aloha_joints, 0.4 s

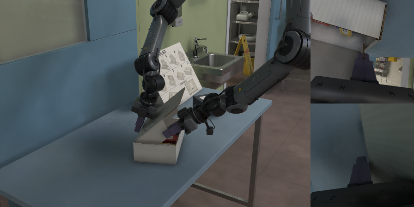R joints 47 6 -96 52 -44 -45 67, 476 -77 927, 28 -18 -94, -79 51 -34, 0. L joints 23 36 -93 84 29 -18 56, 417 94 972, 70 -42 -58, 46 88 -8, 2. Torso joints 753. Base. Camera 877 1222 1574, -32 -87 -37, -94 35 -2
[0.398, 0.629, -1.625, 1.460, 0.510, -0.322, 0.971, 0.02, 0.814, 0.112, -1.677, 0.910, -0.776, -0.783, 1.163, 0.00, 0.753, 0.000, 0.000, 0.000]

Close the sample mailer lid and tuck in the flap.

[0.399, 0.628, -1.623, 1.460, 0.507, -0.327, 0.974, 0.21, 0.813, 0.113, -1.680, 0.914, -0.773, -0.786, 1.164, 0.00, 0.753, 0.000, 0.000, 0.000]
